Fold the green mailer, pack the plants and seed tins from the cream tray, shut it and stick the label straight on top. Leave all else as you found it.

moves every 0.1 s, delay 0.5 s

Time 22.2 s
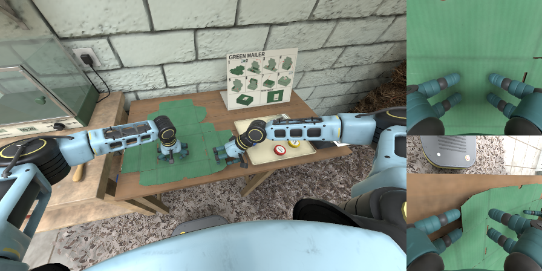C554 R520643317451587490415450483041t519471613i519529613m481529613r481472613e607558295 L466648326500600500402500480041t519529613i519471613m481471613r481529613e408569282 E488554

R466477493e481492517
R461484492e474495521
R459493492t500500499e469497523
R458503491r500501499
R461512492t500501499
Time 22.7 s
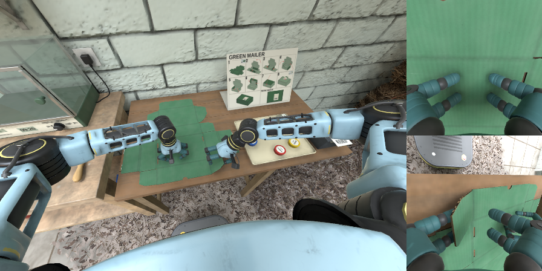C554 R508635315451587490415450483042t519471613i519529613m481529613r481471613e602557300 L466648326500600500402500480041t519529613i519471613m481471613r481529613e408569282 E488554

R466518493
R474522495
R481523496 Lt500503502
R488521497t500499501
R492516498
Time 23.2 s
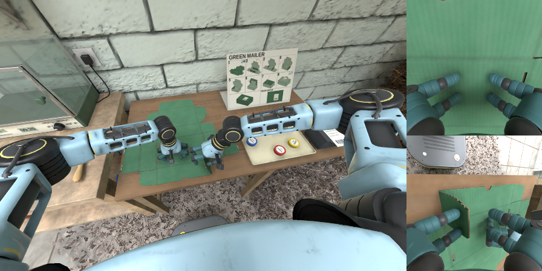C554 R493635312452587490415451483041t519472612i519529613m481529613r481471613e590557308 L466648326500600500402500480041t519529613i519471613m481471613r481529613e408569282 E488554

R496510499
R500503500
R508489502r500499501
R518474504
R530467506
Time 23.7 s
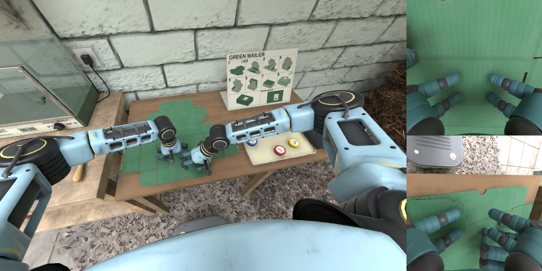C554 R486643310451587490415450483041t519472612i519529613m481529613r481472612e582562312 L466648326500600500402500480041t519529613i519471613m481471613r481529613e408569282 E488554

R541470509e541480480 Lr500503502
R549478514t500499500e545483474
R553485521
R548492535t500500499
R540498549
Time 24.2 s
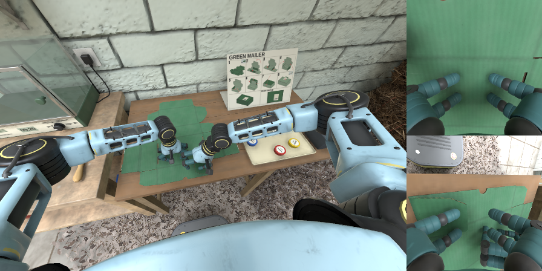C554 R491637311451587491415450483041t519471613i519529613m481529613r481471613e588559310 L466648326500600500402500480041t519529613i519471613m481471613r481529613e409569281 E488554

R530503560
R522506566
R513507568t500499501e479507516 Li500494502
R504508569e470509521
R497509569e461510525
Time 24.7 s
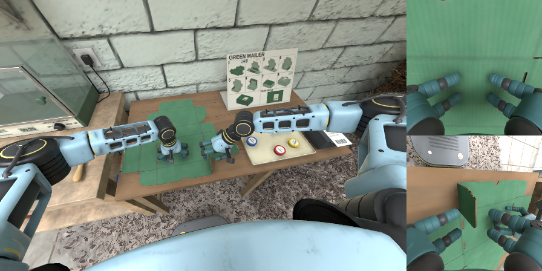C554 R511631324451587490415450483041t519472612i519529613m481529613r481471613e602555301 L466648326500600500402500480041t519529613i519471613m481471613r481529613e408569282 E488554

R491509570
R489510571
R488509568
R491507548
R494504526
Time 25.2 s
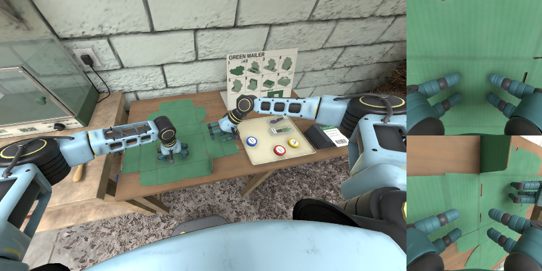C554 R515634348451586489415450483042t519471613i519529613m481529613r481471613e594558306 L466648326500600500402500480041t519529613i519471613m481471613r481529613e408569281 E488554

hold
hold
hold
hold
R499506500 Lm500495502
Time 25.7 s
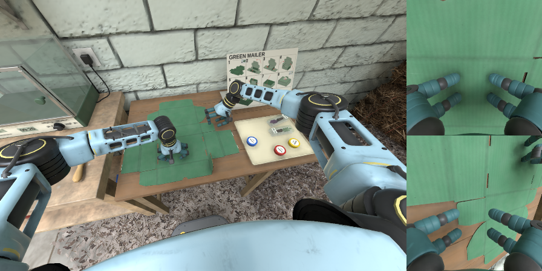C554 R512637371451586489415449483042t519471613i519529613m481529613r481471613e574565313 L466648325500600500402500480041t519529613i519471613m481471613r481529613e409569281 E488554

R498511500
R498515500
R498516500
R498517499
R497516499
R495512499
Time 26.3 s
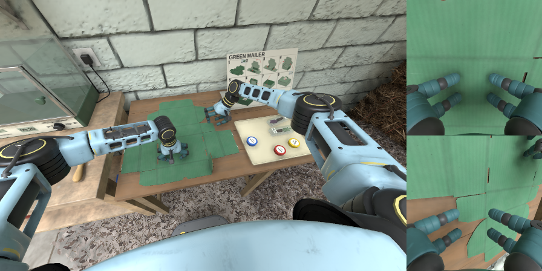C554 R511638371451587490415450483042t519471613i519529613m481529613r481471613e573566314 L466648326500600500402500480041t519529613i519471613m481471613r481529613e408569281 E488554

R493506499
R492503498
R492500498
R493497498e497495502
R494493499
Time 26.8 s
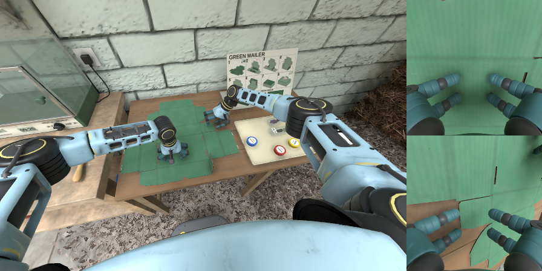C554 R510645371451586490415450483042t519471613i519529613m481529613r481471613e570569313 L466648326500600500402500480041t519529613i519471613m481471613r481529613e408569281 E488554

R494489499t500501499 Lt500503502r500503502
R493486498
R492484498r500502499
R491484497
R488482497t500502499r500502499
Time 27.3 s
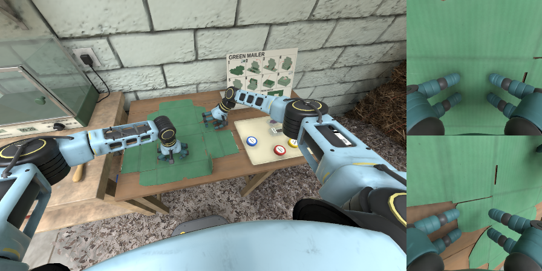C554 R508645371451587490415450483042t519470614i519529613m481529613r481470614e569568314 L466648326500600500402500480041t519529613i519471613m481471613r481529613e408569281 E488554

R486482497 Li500493503
R484483496t500502499r500502499
R485486497
R499496499t500501499r500501499
R513507502
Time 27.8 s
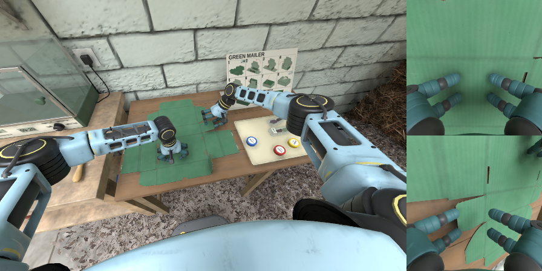C554 R507639371452587491415451483042t519471613i519529613m481529613r481471613e571565314 L466648325500600500402500480041t519529613i519471613m481471613r481529613e408569281 E488554

R520518504
R519524504t500499501r500499501
R510527502
R500526499
R488517497e487506501
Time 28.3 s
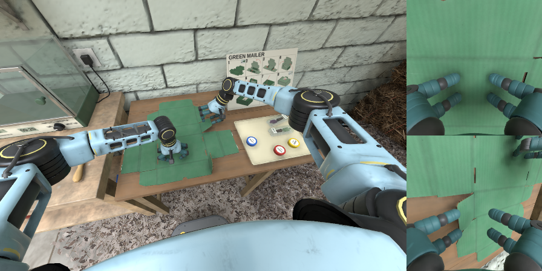C554 R506634370451587490415450483040t519472612i519529613m481529613r481472612e572563315 L466648326500600500402500480041t519529613i519471613m481471613r481529613e409569281 E488554

R479507496
R474492495
R474479495
R473472495
R471471494
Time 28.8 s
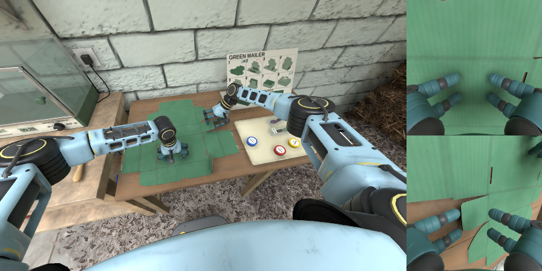C554 R510643371451586490415450483041t519471613i519529613m481529613r481471613e570568314 L466648326500600500402500480041t519529613i519471613m481471613r481529613e408569281 E488554

R466477493
R461484492
R459494491e473496504
R458502492
R462511492
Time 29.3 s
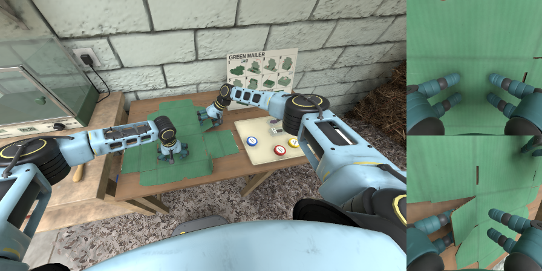C554 R500638369451587490415450483041t519471613i519529613m481529613r481471613e567564315 L466648326500600500402500480041t519529613i519471613m481471613r481529613e408569281 E488554

R466518493
R474523495
R480525496
R487521497
R492517498
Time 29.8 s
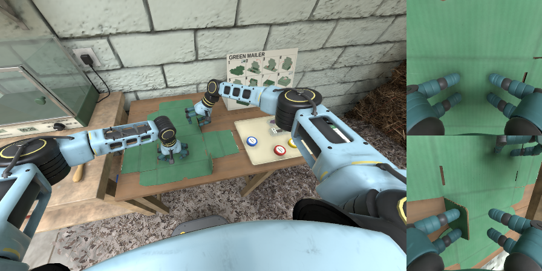C554 R483634366451587490415450483041t519471613i519529613m481529613r481471613e558563316 L466648326500600500402500480041t519529613i519471613m481471613r481529613e409569281 E488554

hold
R500503500
R508489501
R518474503
R532467506t500499501
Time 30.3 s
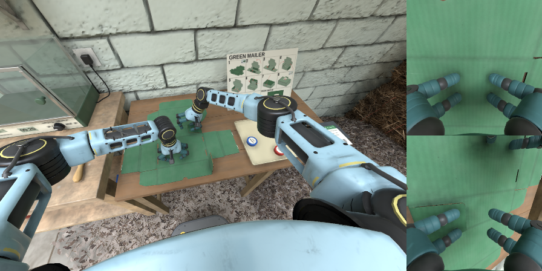C554 R476642364451587490415450483041t519471613i519529613m481529613r481471613e548569314 L466648326500600500402500480041t519529613i519471613m481471613r481529613e409569281 E488554

R539470507e540479505
R532481506
hold
hold
hold
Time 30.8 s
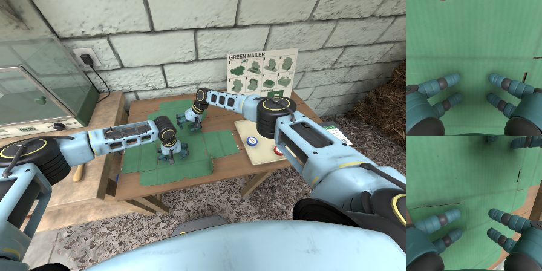C554 R480637365451587491415450483041t519472613i519529613m481529613r481472613e555566316 L466648326500600500402500480041t519529613i519471613m481471613r481529613e409569281 E488554

Lt500504502
hold
hold
hold
hold
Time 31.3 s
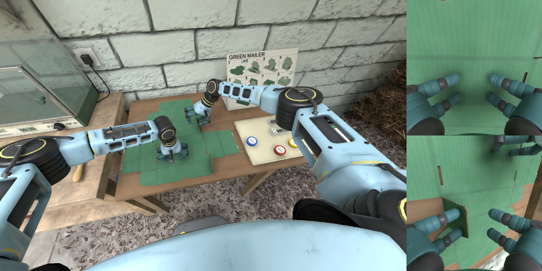C554 R488632367451587490415450483042t519471613i519529613m481529613r481472613e562562316 L466648326500600500402500480041t519529613i519471613m481471613r481529613e408569281 E488554

R500501500
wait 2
R508493491501500497500t500502499i500497499m500497499r500503499 L499490499e498493501
R513487480501500494500t500505498i500492497m500492497r500508497 L496472500e492484500
R507486467502500488500t500502499i500497499m500497499r500503499 L487462506501500496500
R494490456503500483500t500504498i500494497m500494497r500506497 L477462513502501491500t500499499i500501499m500500499r500499499
R482494450504500479500t500498500i500504501m500504501r500496501 L462475522503500486500t500498498i500503497m500502498
R475498448504500476500e466469503 L450487530503500483500r500498498
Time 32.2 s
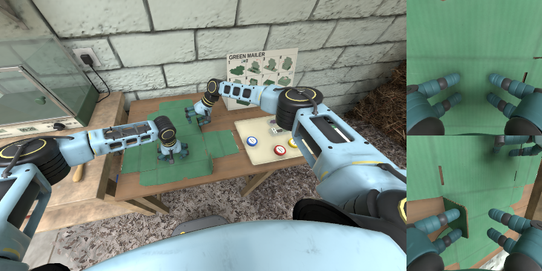C554 R489632365452587491414451483040t519472613i519528613m481528613r481472613e563561316 L466647325500600500402500480045t519530614i519469614m481470614r481530614e409569281 E488554

R474500449504500475500 L443496535504500482500t500499499i500502498
R476502451504500476500 L442499537504500481500
R480511457504500479500i500501500m500501500r500499500 L442500537505500481500
R485522465504500484500 L442500537505500480500
R491540477502500490500 L442500537505499480500
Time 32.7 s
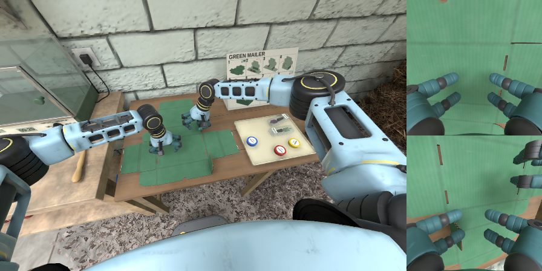C554 R486629350472596495406471481036t519474612i519525611m481525611r481475611e564550316 L456636331512599502403513480042t519529613i519470614m481471613r481530614e399564275 E488554

R496551488501500495500t500499501i500501501m500501501r500499501 L445500535505499482500
R499547495e481527497 L461500525504499487500
R501535497 L479500513e512503510
R502523498
R501517498
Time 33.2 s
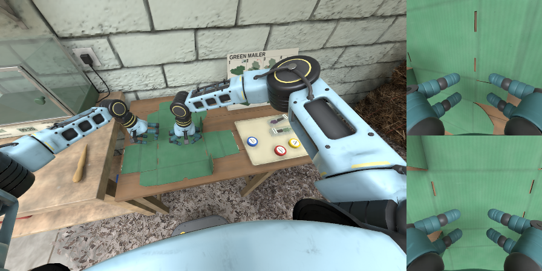C554 R480635335498600500402498481039t519472612i519528612m481528612r481472612e547546316 L434636347539592506410539482041t519529613i519471613m481471613r481529613e395568270 E488554

R501511499
R501511499
L501501501500500500500
Rt500499501
Ri500501501r500499501
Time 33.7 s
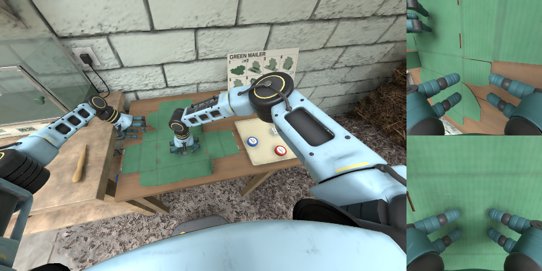C554 R479648334500600500402500481041t519472613i519528613m481528613r481472613e542554315 L424636353549586510415550483041t519529613i519471613m481471613r481529613e399570273 E488554

Rm500501501
hold
hold
L501501501
L501501502
Rt500498502i500502502
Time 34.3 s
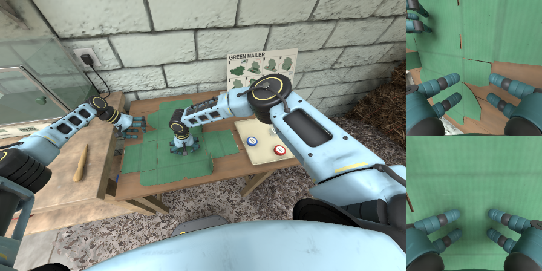C554 R479649335500600500402500481040t519472612i519528612m481528612r481472612e542554316 L424636354549587510415550483041t519529613i519471613m481471613r481529613e399570274 E488554

Rm500502502r500498502
L501500501
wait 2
Ri500503502 L501506500
L502512500
Rt500497502 L502517500
L502519501
Ri500503502m500503502 L502520501
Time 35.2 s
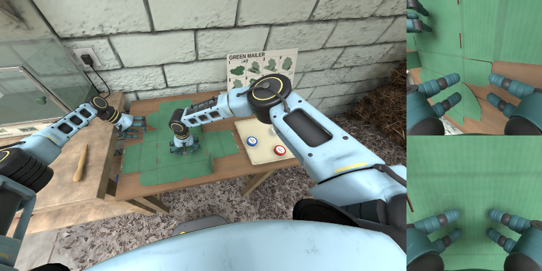C554 R479648335500600500402500481040t519472612i519528612m481528612r481472612e542554316 L424636354549587510415550483041t519529613i519471613m481471613r481529613e400570275 E488554

Rt500497503i500503503 L503519501
L505514501
Ri500504503m500503503r500497503 L507508502
L508503502
L508501502
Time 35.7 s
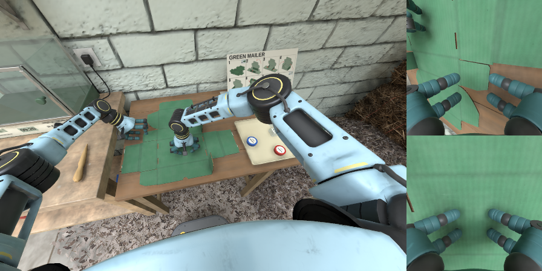C554 R479648335500600500402500481040t519472612i519528612m481528612r481472612e542554316 L425643354549586510415550483041t519529613i519471613m481471613r481529613e402573276 E488554

Ri500504503 L507497501
L505493501
Rt500497502i500505503m500504502r500497502 L505489501
L506486501
L507484502
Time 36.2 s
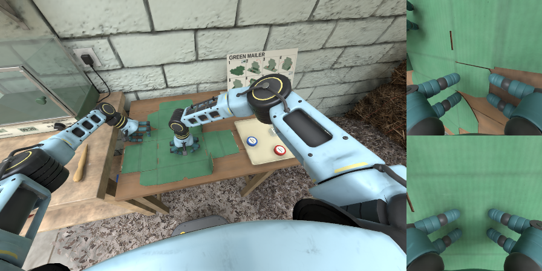C554 R479648335500600500402500481040t519472613i519528613m481528613r481472613e541554316 L427645355549587510415550483041t519528613i519471613m481471613r481528613e405575277 E488554

Ri500506503m500505502 L509483502
L511482502
L513482503
L515483503t500499499
Ri500507503m500506502 L514485503
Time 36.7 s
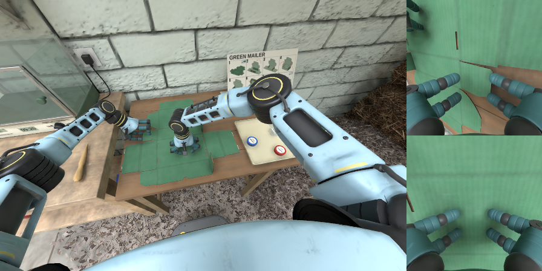C554 R479648335501600500402501481040t519471613i519527613m481528613r481471613e542554316 L428641355549587510415550483042t519529613i519471613m481471613r481529613e403573276 E488554

L501495501
L487506498e498500498
Ri500507503 L480518496e500504499
Ri500507503 L481524496
L490527498
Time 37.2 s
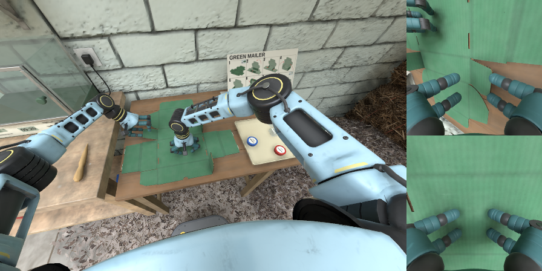C554 R479648335500600500402500481040t519471613i519528613m481528613r481471613e542554316 L431634356548587510415549483041t519528613i519471613m481471613r481528613e401570276 E488554

Rt500496502 L500525501
Rt500496503m500506503 L513518503
L521507505
Rt500495503r500496502 L525492505
L525480505
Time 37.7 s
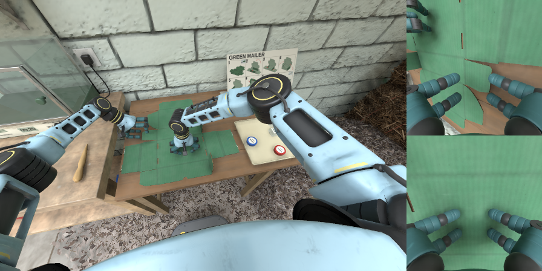C554 R479648335500600500402500481040t519472613i519528613m481529613r481472613e542554316 L425640354549586510415550483041t519528612i519471613m481471613r481528613e402572276 E488554

L527473506
Ri500508504 L529471506t500501501
L535477507
L539483508
L542494509e516496512
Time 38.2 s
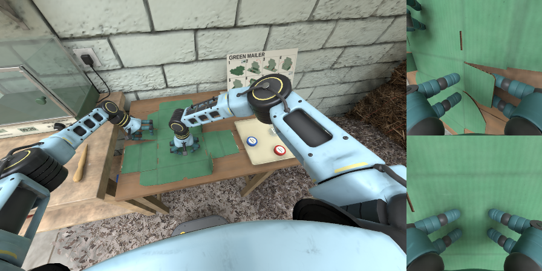C554 R479648335500600500402500481040t519472613i519528613m481529613r481472613e542554316 L433641356549587510415550483041t519528612i519471613m481471613r481528613e404573277 E488554

L542503508
Rt500494503r500495503 L538512508
L533518507
L526523505t500499499
L520524504
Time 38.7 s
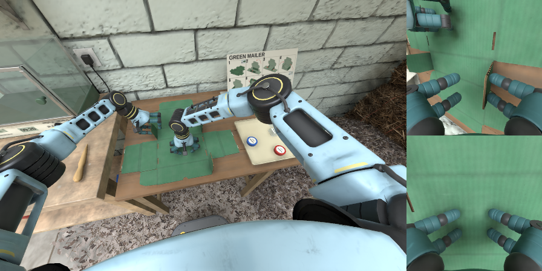C554 R479648335500600500402500481040t519472613i519528613m481529613r481472613e542554316 L447633359549587510415550483042t519529613i519471613m481471613r481529613e406570280 E488554

L513522503
Ri500509504 L508517502
L504510501
L500503500
Ri500509503 L493489498t500501501
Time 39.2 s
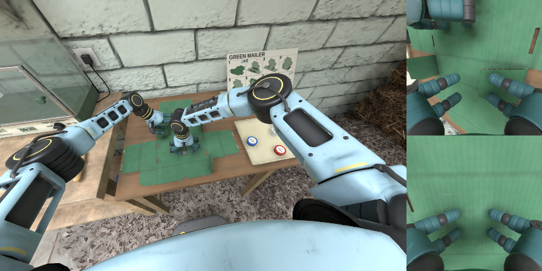C554 R479648335500600500402500481040t519472613i519528613m481529613r481472613e541554316 L459640361549586510415550483041t519528613i519471613m481471613r481528613e415573284 E488554

Rr500495502 L483475496t500502502r500502502
L469468494r500501501
Rt500494503 L458470491e466484488
L450478486
L447485479
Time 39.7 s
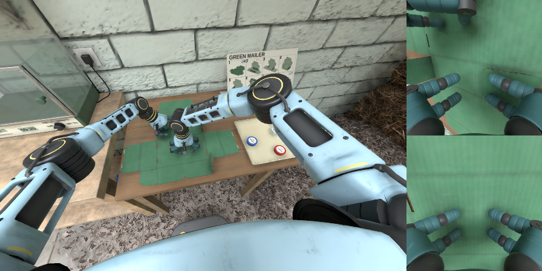C554 R479648335500600500402500481041t519472613i519528613m481529613r481472613e541554316 L459642361549587510415550483040t519528612i519471613m481471613r481528612e417574284 E488554

L452492465t500499499
L460499451
L469503440
L477506435e456494445
R502511499t500494503 L487507432e462491445
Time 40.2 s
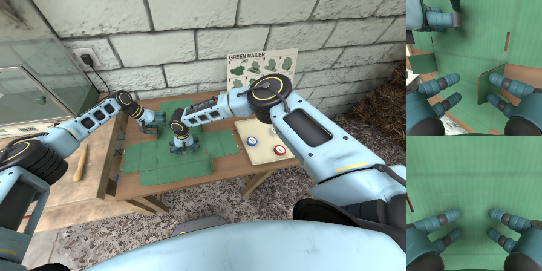C554 R479648335500600500402500481041t519471613i519529613m481529613r481471613e541554316 L442632356549587511415550483042t519529614i519471613m481471613r481529613e403569278 E488554

L497509430
L505510429
L509510429
L512510429
L512510433
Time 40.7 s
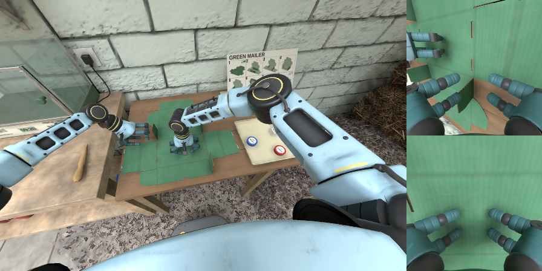C554 R479648335500600500402500481041t519471613i519529613m481529613r481471613e542554316 L431633335549587511415550483041t519528613i519471613m481471613r481529613e384567258 E488554

L510507451
L506504472
hold
hold
hold
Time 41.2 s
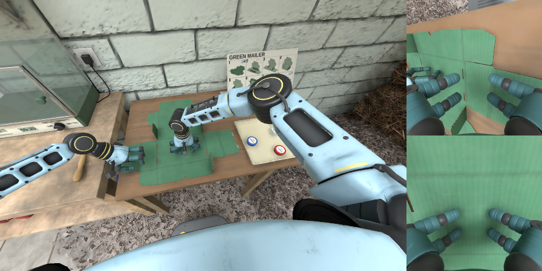C554 R479648335500600500402500481041t519471613i519529613m481529613r481471613e542554316 L434636307549587511415550483041t519528613i519471613m481471613r481529613e376564237 E488554

hold
L502506500
L502511501
L503515501
Rm500505502 L503516501
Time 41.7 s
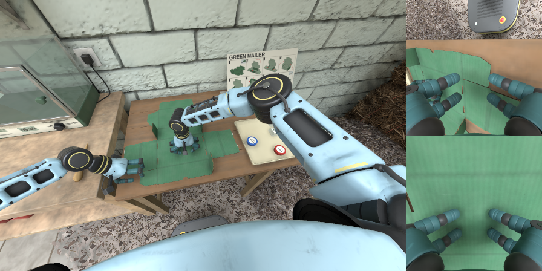C554 R479648335500600500402500481041t519471613i519529613m481529613r481471613e542554316 L435637300549586510415550483041t519528613i519471613m481471613r481529613e375562232 E488554

Ri500508503 L503517501
L503516501
L504512501
L506507502
L509503502
L509500502
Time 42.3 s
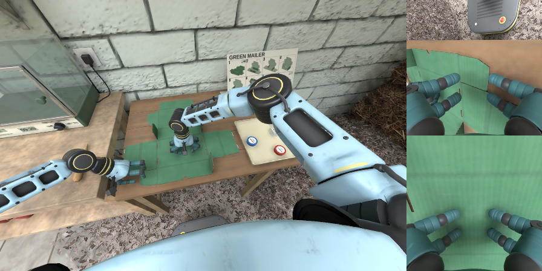C554 R479648335500600500402500481041t519471613i519529613m481529613r481471613e542554316 L436642300549586510415550483041t519528613i519471613m481471613r481529613e375564234 E488554

L508497502
L506493501t500501501
L505489501
L506486501
L507484502
